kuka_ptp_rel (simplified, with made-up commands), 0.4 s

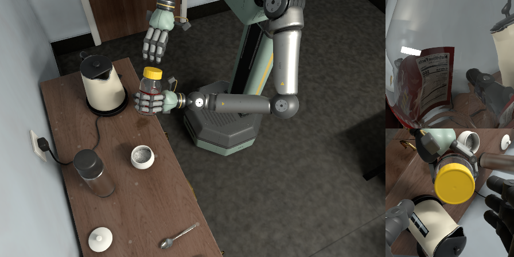R joints 122 3 -101 99 -55 2 145, 527 183 308, 40 41 -82, 54 62 57, 84, tips 0 -52 145, 23 50 147, 0 50 147, -23 50 147. L joints 20 53 -63 105 52 -1 104, 637 249 188, 93 -22 29, -5 -87 -49, 25, tips 0 29 143, 23 -16 144, 0 -14 145, -23 -18 144. Torso joints 712. Camera 749 860 1009, -26 -44 -86, -90 42 5

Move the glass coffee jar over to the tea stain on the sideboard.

R: PTP_REL {A1 -1.69, A2 -1.60, A3 -1.03, A4 -1.98, A5 1.00, A6 -1.52, A7 -1.00}
R: GRIP(80.7)
R: SET_thumb({thumb_x 0.0, thumb_y 2.3, thumb_z 0.1})
R: SET_index({index_x 0.0, index_y -2.1, index_z 0.1})
R: SET_middle({middle_x 0.0, middle_y -2.1, middle_z 0.1})
R: SET_ring({ring_x 0.0, ring_y -2.1, ring_z 0.1})
L: PTP_REL {A1 0.01, A2 -0.01, A3 0.01, A4 -0.06, A5 -0.02, A6 0.01, A7 0.05}
L: GRIP(10.3)
